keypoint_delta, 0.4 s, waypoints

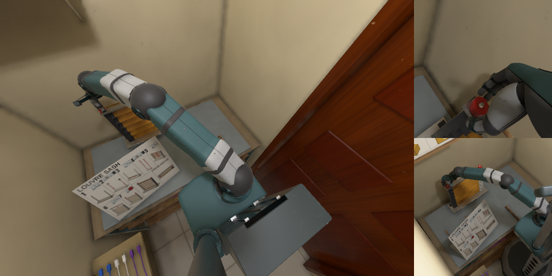R -559 551 504, -7 99 -8, -76 0 65, 43, tips 15 18 124, 21 76 125, 4 75 126. Base. Camera 1695, 0 86 51, 100 0 0

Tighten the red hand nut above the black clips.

R488506450535489633516488566t500506500i500494500m500494500
